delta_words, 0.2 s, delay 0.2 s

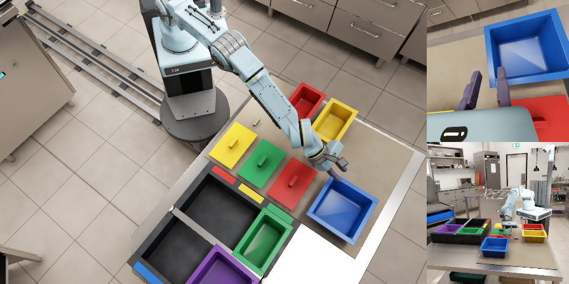R 335 966 352, 64 59 -49, -61 -1 -80, 29. Camera 1081, -5 89 45, 100 6 0

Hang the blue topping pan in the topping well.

R right 21 down 34 near 5 tipaway 0 close 29
